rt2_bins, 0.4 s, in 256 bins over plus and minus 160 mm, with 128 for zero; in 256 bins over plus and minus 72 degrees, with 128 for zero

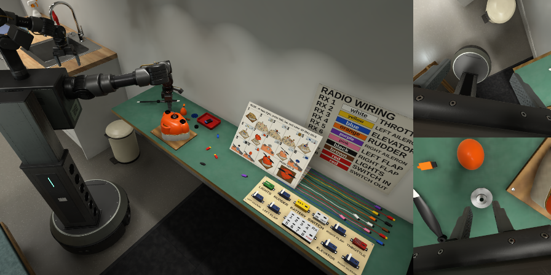R 283 -662 59, -1 0 -100, -100 4 1, 37. L 484 -41 289, 0 0 -100, 0 -100 0, 110. Base. Camera -1130 -773 1113, 72 -7 -69, -9 -100 0

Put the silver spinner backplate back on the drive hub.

0 128 128 126 128 128 128 168 128 128 128 128 128 128 0 128 128 128
